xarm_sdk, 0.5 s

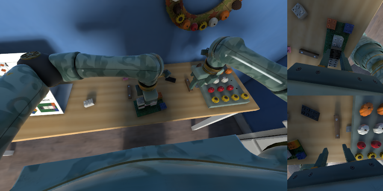R 421 -313 92, 0 0 -100, 15 -99 0, 46. L 379 -52 91, 0 -1 -100, -99 -15 0, 30. Base. Camera 166 -9 529, 47 -6 -88, -13 -99 0
right.set_servo_cartesian([421.0, -312.6, 91.7, -180.0, -0.1, 8.5])
right.set_gripper_position(359)
left.set_servo_cartesian([378.9, -52.4, 91.2, -179.9, -0.4, -81.3])
left.set_gripper_position(236)
base.move(0.0, 0.0, 0.0)

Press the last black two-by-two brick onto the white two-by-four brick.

right.set_servo_cartesian([421.0, -312.7, 92.0, -180.0, -0.1, 8.5])
left.set_servo_cartesian([378.3, -52.6, 88.7, -179.9, -0.3, -81.3])
left.set_gripper_position(321)
